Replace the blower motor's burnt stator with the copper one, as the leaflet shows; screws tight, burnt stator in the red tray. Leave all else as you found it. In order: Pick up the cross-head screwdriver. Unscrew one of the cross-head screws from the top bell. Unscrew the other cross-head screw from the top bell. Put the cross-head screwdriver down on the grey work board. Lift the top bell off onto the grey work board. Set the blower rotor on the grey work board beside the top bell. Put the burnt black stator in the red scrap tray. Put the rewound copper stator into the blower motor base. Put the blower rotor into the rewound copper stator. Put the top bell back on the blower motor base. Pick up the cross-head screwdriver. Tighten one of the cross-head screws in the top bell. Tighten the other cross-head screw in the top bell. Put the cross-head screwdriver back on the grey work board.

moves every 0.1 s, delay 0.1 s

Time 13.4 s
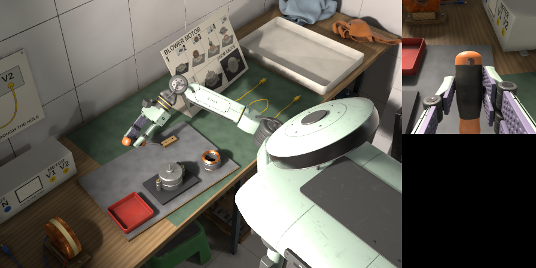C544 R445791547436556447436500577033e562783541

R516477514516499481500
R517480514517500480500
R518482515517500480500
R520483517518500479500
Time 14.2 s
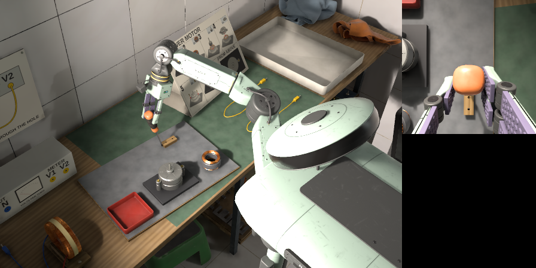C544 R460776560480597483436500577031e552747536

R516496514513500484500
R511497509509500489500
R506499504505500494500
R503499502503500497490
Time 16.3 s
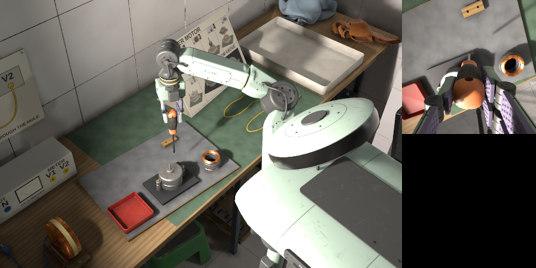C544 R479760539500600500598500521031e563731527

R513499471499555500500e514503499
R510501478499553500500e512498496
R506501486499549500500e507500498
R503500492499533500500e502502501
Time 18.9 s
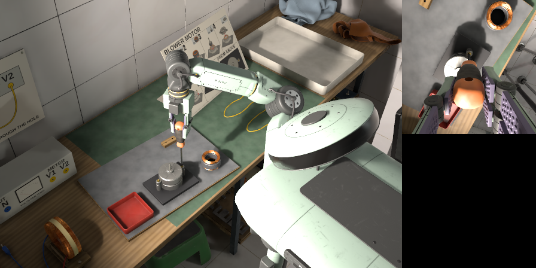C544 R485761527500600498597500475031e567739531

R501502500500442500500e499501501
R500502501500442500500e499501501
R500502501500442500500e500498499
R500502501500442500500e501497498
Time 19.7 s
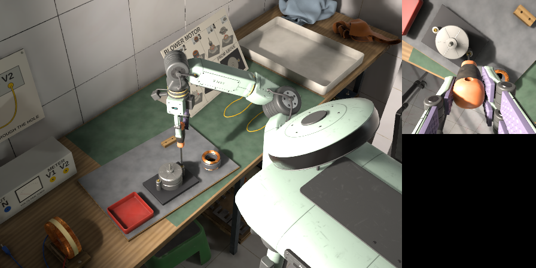C544 R486761527502600500516500599031e565740532

R500502501500441500500e500502501
R500502501500442500500e501501500
R500502501500443500500e501501500
R499502501500442500500e500502501
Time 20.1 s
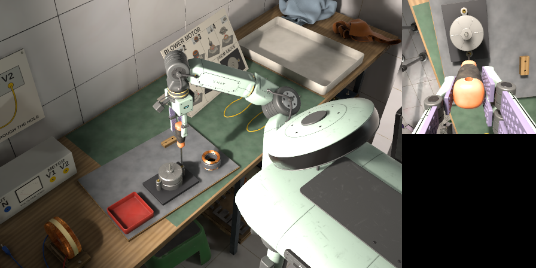C544 R486761527501600501437500578031e565741533

R499502501500442500500e500502501
R499502501500441500500e500502501
R499502501500441500500e501503501
R499502500500442500500e501502501
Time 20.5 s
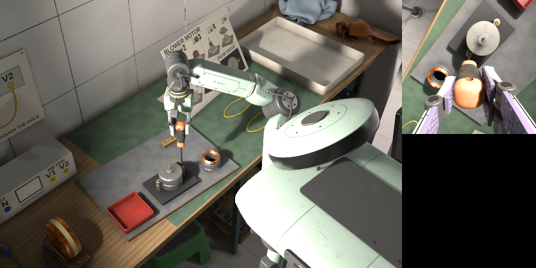C544 R486761527500600501400500507031e565742533

R499502500500442500500e500503502
R499502500500441500500e500503502
R499502500500442500500e500503501
R499502500500442500500e500503501
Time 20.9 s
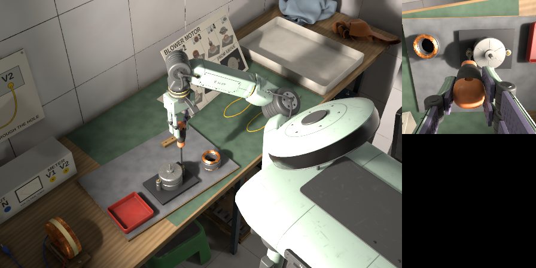C544 R485761527499600501428500430031e565743533

R499502500500446500500e500502501
R499502500500466500500
R499502500500487500500
hold
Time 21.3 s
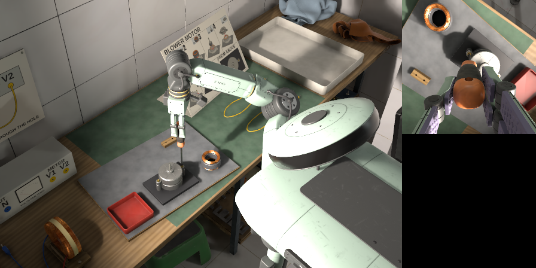C544 R485761527499600500481500402031e565743534

hold
R500499500
R500497500500504500500e503493496
R500497500500524500500e508484491
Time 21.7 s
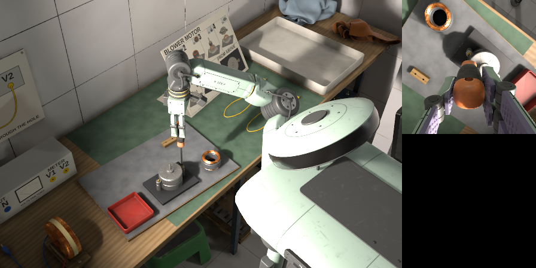C544 R485761527499600500481500402031e565744534

R500498500501546500500
R501499500501559500500
R501499501500561500500
R501499501500560501500e507483488
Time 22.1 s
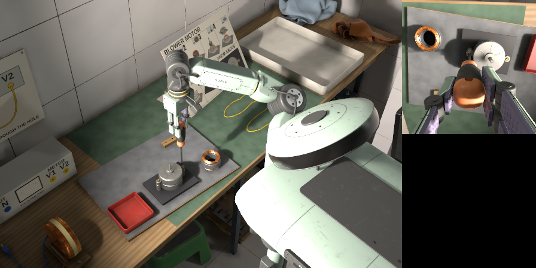C544 R485760527500600502426501433031e568735529

R501500500500561501500e502493495
R501500500500560500500e500498499
R501500500500561500500e499499500
R500499500500560500500e499498499
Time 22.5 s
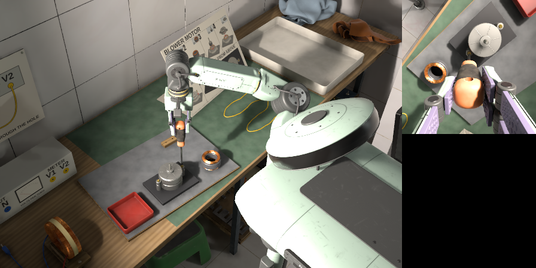C544 R486760527501600502401500514031e570731526

R500500499500561500500e499500500
R500500499500560500500e498502502
R501500499500561500500e500500500
R501500499500561500500e501499499
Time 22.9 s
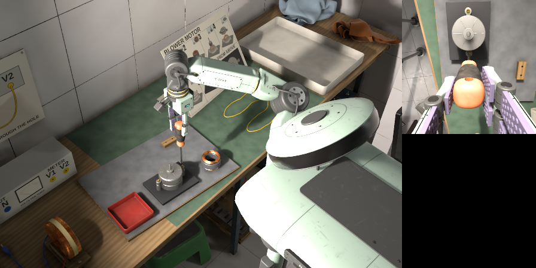C544 R486760527502600501446500584031e569731526

R500500499500562500500e500501500
R499500500500560500500e499503502
R499500500500560500500e499502502
R500499499500561500500e500502501
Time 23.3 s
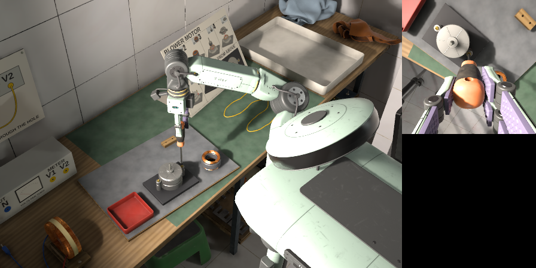C544 R486760527502600499530500595031e569731526

R500500499500561500500e502499499
R500500500500561500500e502499499
R499500500500561500500e500501501
R499500500500560500500e500501500
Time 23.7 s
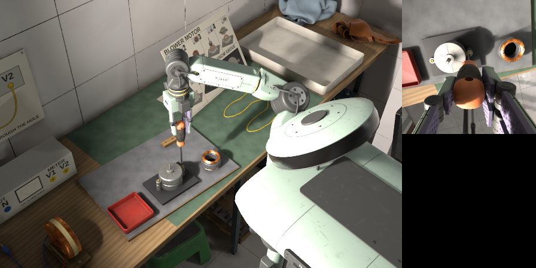C544 R486760527500600498593500537031e570731526

R499500500500556500500e501497498
R500499500500536500500
R500499500500515500500
R500500500
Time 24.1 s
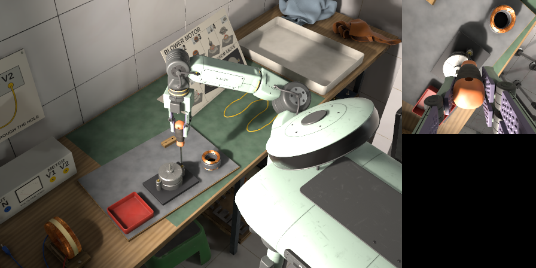C544 R485760527499600498597500474031e571730525

hold
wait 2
R501500499
R501502499
R501505500501496500500
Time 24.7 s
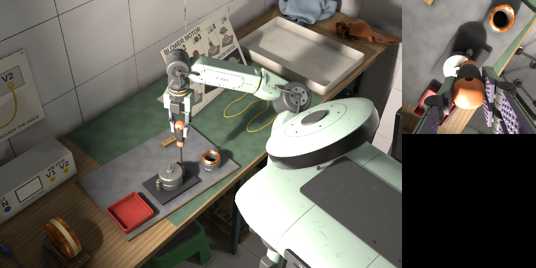C544 R486760526499600498596500474031e571730525

R500504500500476500500
R500502500500454499500
R500502501500441499500e485530520
R501502501500439500500e491521513
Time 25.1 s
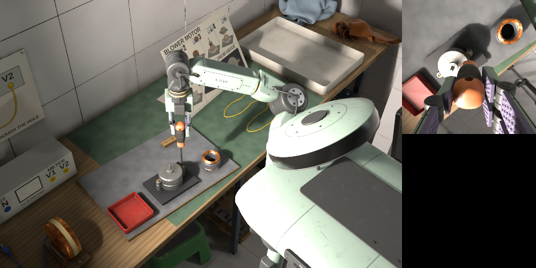C544 R486761526500600499599500517031e569734528

R501502501499439500500e497509505
R501502501500439500500e498505503
R500502501500439500500e499502501
R500502501500440500500e502497498
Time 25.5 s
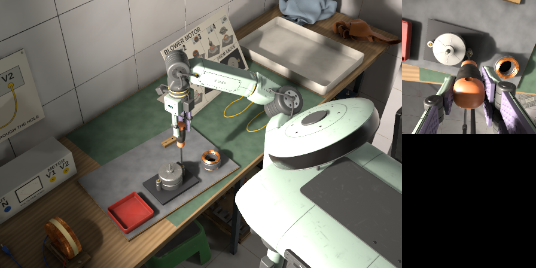C544 R486761526501600499551500586031e566740532

R500502501500438500500e501498499
R500502501500438500500e499503502
R500502501500440500500e499502501
R499502501500439500500e501500500
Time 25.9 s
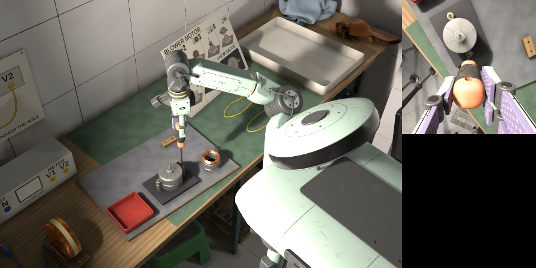C544 R486761527501600501467500594031e566739531

R499502501500438500500e500503501
R499502501500439500500e500502501
R499502501500439500500e502499499
R499502501500440500500e503498499
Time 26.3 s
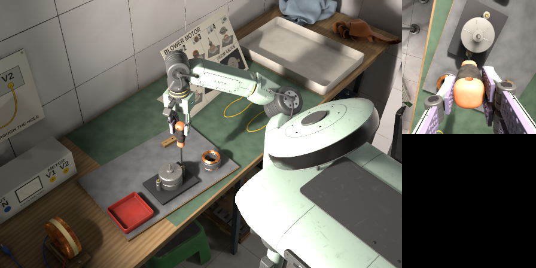C544 R486761527500600501406500535031e566740532

R499502500500439500500e500503501
R499502500500439500500e500504502
R499502500500438500500e501501500
R499502500500439500500e499505503
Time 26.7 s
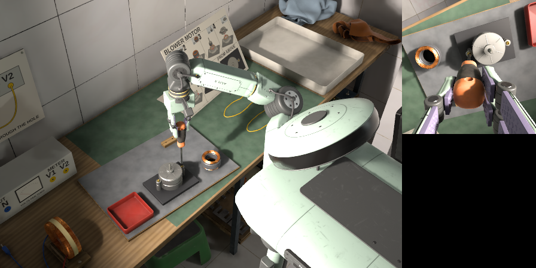C544 R486761527499600501413500451031e567740532

R499502500500438500500e498505503
R499502500500444500500e496509505
R499500500500464500500
R500497500500488500500
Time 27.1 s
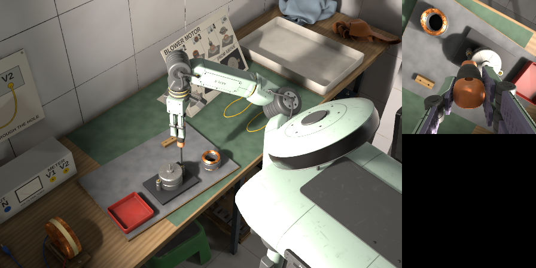C544 R485761527499600500476500403031e566742533

R500497500500521500500e506486492
R501497500500546500500
R501499500500558500500e511477486
R500499501500561500500
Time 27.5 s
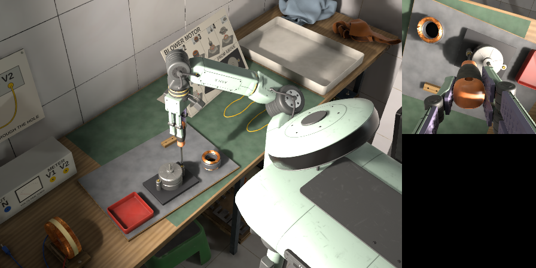C544 R485760527499600501441500419031e567738530

R500500501500560500500e507482488
R501499500500560500500e504491493
R501500500501560500500e502497497
R501500500500560500500e500500500
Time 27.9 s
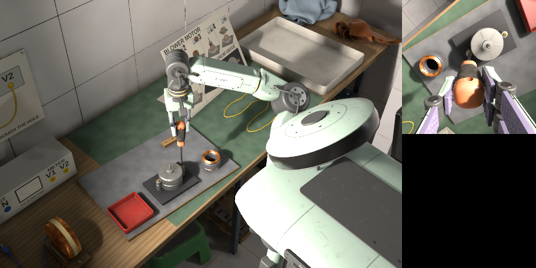C544 R486760527500600501400500493031e570731526

R501500500500560500500e499502502
R501500499500560500500e500499500
R501500499500560500500e500499499
R500499499500560500500e500501500
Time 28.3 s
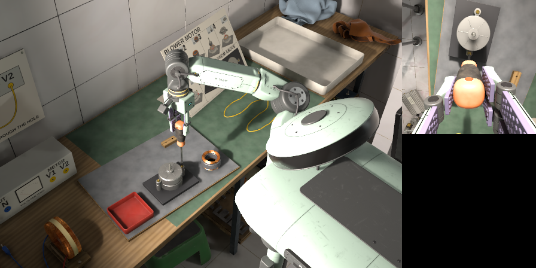C544 R486760527501600501429500571031e570730526

R500500499500562500500e499503502
R500500499500560500500e499501501
R500500499500560500500e500501501
R500499500500562500500e501498499
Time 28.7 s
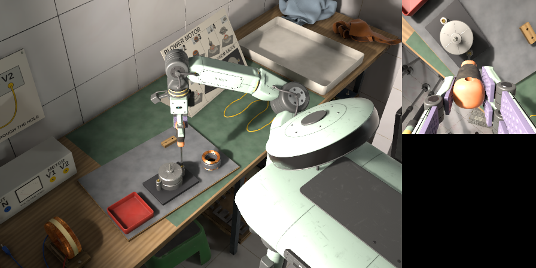C544 R486760527502600500508500600031e570731526

R500500500500561500500e501499499
R499500499501560500500e500502501
R499500499500561500500e500501500
R499499500500562500500e501498499
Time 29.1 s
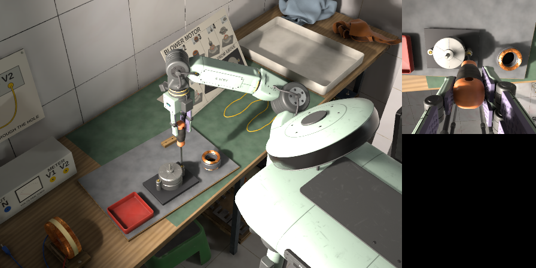C544 R486760526501600499582500557031e570731526

R500500500500561500500e500501501
R499500500500556500500e500503502
R499500500500535500500e499503502
R500499500500515500500
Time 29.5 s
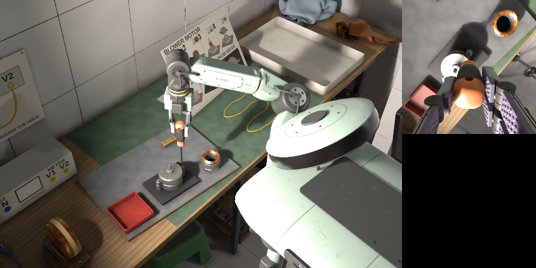C544 R485760526500600499598500479031e570731526

hold
hold
R499503500
R499505500500496500500
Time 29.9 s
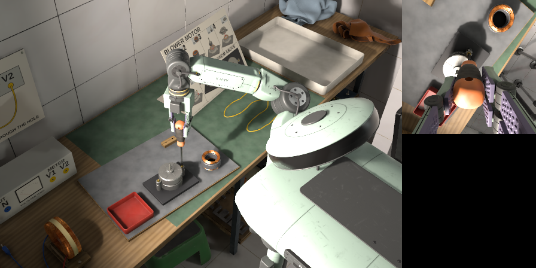C544 R486760526499600499596500473031e570731526

R500504500500476500500
R501502500500454500500
R501502501500442500500
R501502501500438500500e492517510
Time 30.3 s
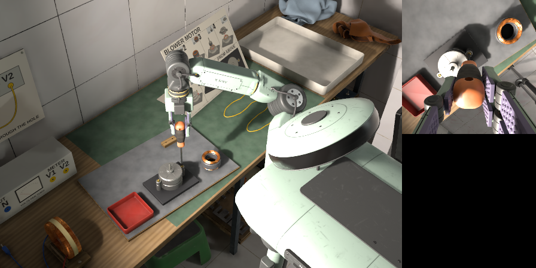C544 R486761526500600499599500517031e568736529

R501502501500439500500e499503502
R501502501500438500500e502498499
R500502501500440500500e500502501
R500502501500438500500e499502501
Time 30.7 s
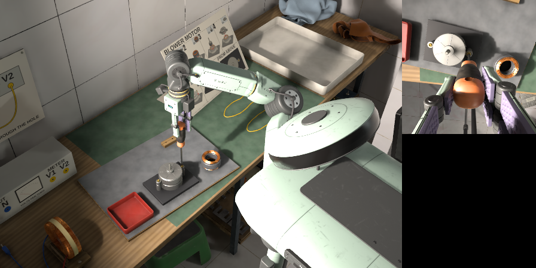C544 R486761526501600499550500586031e567739531

R500502501500439500500e502499499
R500502501500439500500e503499499
R500502501500439500500e500503501
R500502502500440500500e500503501
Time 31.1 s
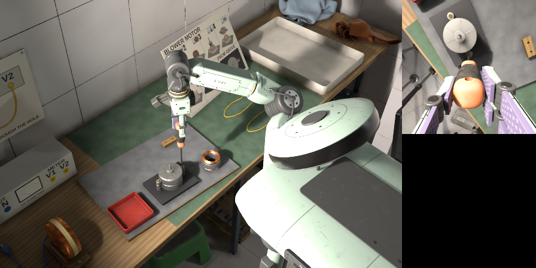C544 R486761527501600501467500594031e567739531

R499502502500438500500e501501500
R499502501500438500500e501502501
R499502501500438500500e501501501
R499502501500438500500e502500500
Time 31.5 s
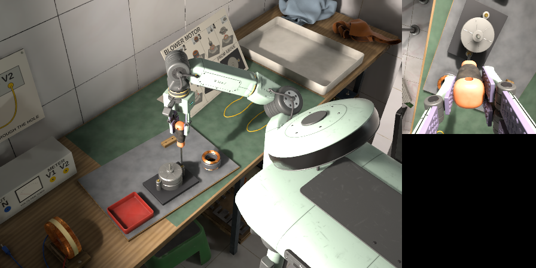C544 R486761527500600501406500535031e566739531

R499502501500439500500e503499499
R499502500500439500500e501502501
R499502500500438500500e500504502
R499502500500439500500e501501500
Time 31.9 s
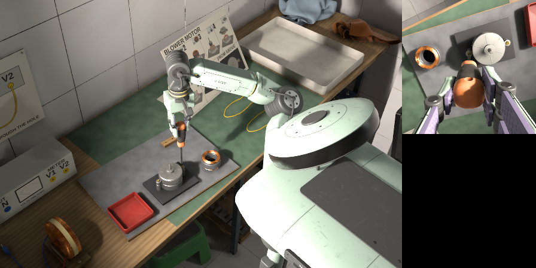C544 R485761527500600501413500451031e567739531

R499502500500439500500e498508504
R499502500500444500500e495512507
R499500500500462500500
R500497500500489500500e500498499
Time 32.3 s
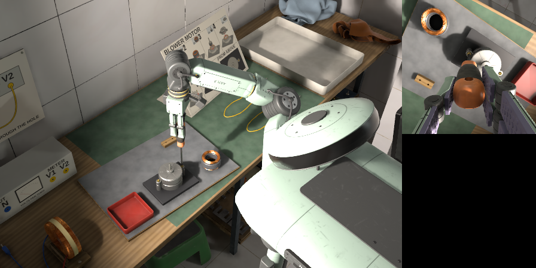C544 R485761527499600500476500403031e565742533

R500497500500521500500
R501497500500546500500e513477486
R501499501500558501500e512478486
R501500501500560501500
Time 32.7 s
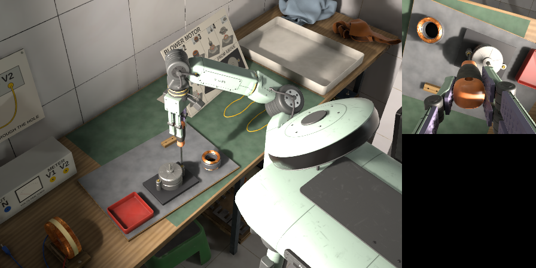C544 R485760527500600501441500419031e567737530

R501500501500560500500e506486490
R501499500500560500500e503490493
R501499500500560500500e501497498
R501500500500561500500e500499500
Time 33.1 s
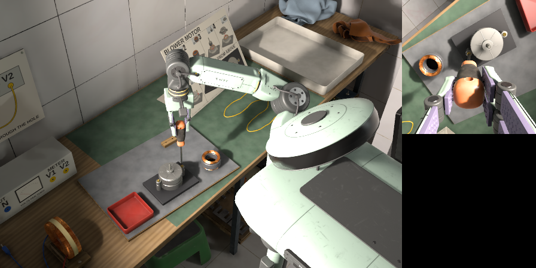C544 R486760527500600501400500491031e570731526

R501500499500562500500e499501501
R501500499500560500500e499501501
R500500499500561500500e500498498
R500500500500560500500e500498498
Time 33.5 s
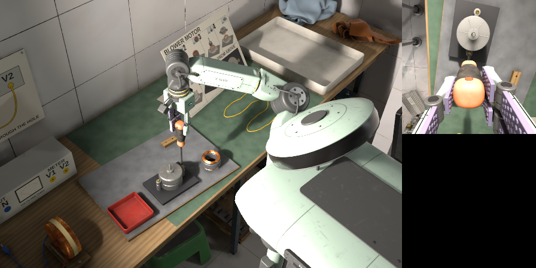C544 R486760527501600501430500571031e570731526

R500499499500561500500e499501501
R500499499500560500500e500501501
R500500499500561500500e500501501
R500500499500561500500e501498498
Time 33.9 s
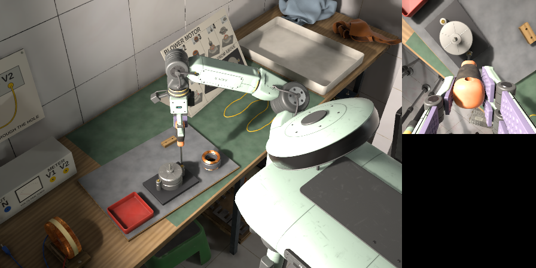C544 R486760527501600500509500600031e570731526

R500500499500561500500e501499499
R499500499500560500500e500502501
R499500500500559500500e499504503
R499500500500561500500e500499500
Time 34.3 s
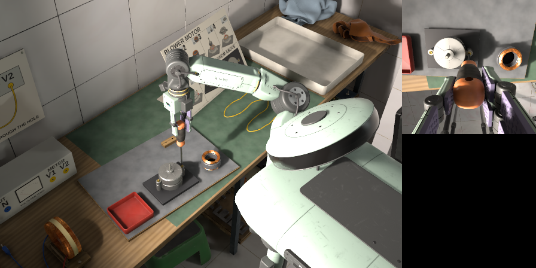C544 R486760526501600499582500557031e570731526

R499500500500560500500e500500500
R500500500500558500500e500501500
R500500500500538500500e499502501
hold
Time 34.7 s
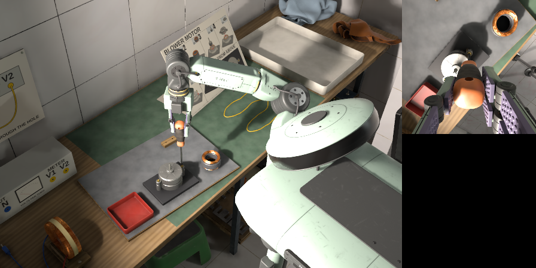C544 R485760526500600499598500479031e570731526

hold
R500500500500500500500
hold
R500502500
R500504500500496500500
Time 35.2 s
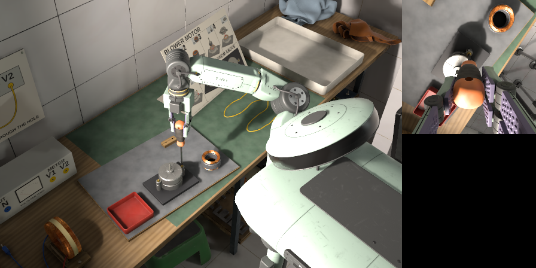C544 R485760526500600499596500474031e570731526

R500504500500476500500
R500502500500454500500
R500502500500441500500
R501502501500440500500e493517511
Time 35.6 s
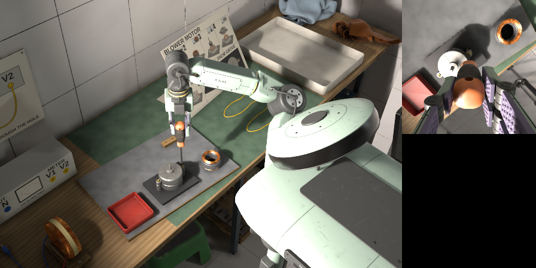C544 R486761526500600499599500516031e568735529

R501502501500438500500e499506504
R501502501500439500500e503499499
R500502501500439500500e501501500
R500502501500440500500e500502501
